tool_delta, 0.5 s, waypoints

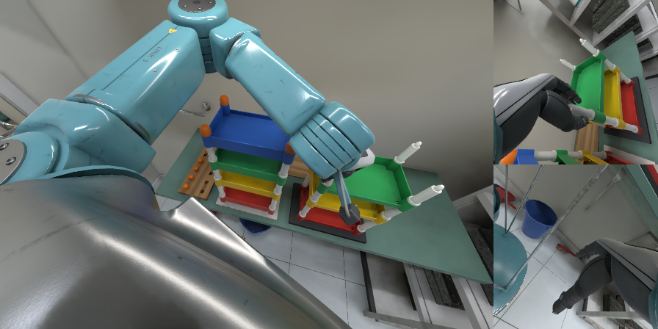R 232 859 -140, 6 100 1, 27 -2 96, 96, tips 15 -12 123, 21 106 124, 4 106 125. L 204 320 211, 3 97 23, -91 12 -39, 30, tips 15 -24 124, 21 -69 126, 4 -69 126. Base. Head 38 53. Camera 1459, 0 80 60, 100 0 0

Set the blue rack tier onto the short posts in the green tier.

R500499499t500500500i500500500 L491497467497523498501t500500500i500500500m500500500 B500500500
